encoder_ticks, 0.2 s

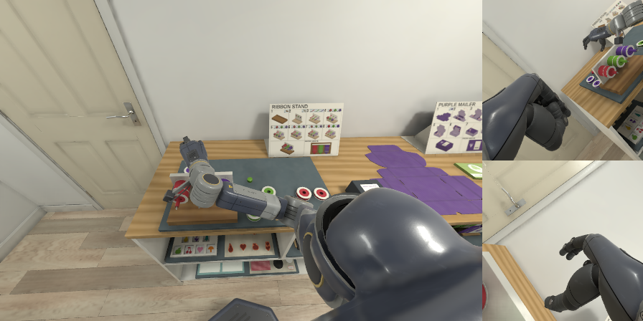R joints 34 43 -73 111 -27 -75 44, 583 -142 242, 68 -30 -67, 72 9 68, 75, tips 15 2 125, 24 92 126, 6 92 125, -10 40 66, -21 39 59. L joints 69 66 -28 87 104 -103 -38, 438 344 348, 24 -35 -91, -52 74 -42, 0, tips 21 -44 80, 18 -47 124, 6 -44 74, -10 -40 66, -22 -39 60. Torso joints 585. Base. Head -33 42. Camera 104 -44 633, 62 -40 -67, -54 -84 0
2438,2535,1214,3316,1738,1190,2544,75,15,2,125,24,92,126,6,92,125,-10,40,66,-21,39,59,2829,2795,1727,3037,3236,880,1613,0,21,-44,80,18,-47,124,6,-44,74,-10,-40,66,-22,-39,60,585,0,0,2048,1676,2529

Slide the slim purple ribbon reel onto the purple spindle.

2384,2607,1311,3190,1903,1218,2540,75,15,1,125,23,92,126,6,92,125,-10,40,66,-22,39,59,2830,2796,1727,3037,3237,879,1614,0,21,-44,81,17,-48,124,6,-43,74,-10,-40,66,-22,-39,60,585,0,0,2048,1676,2529
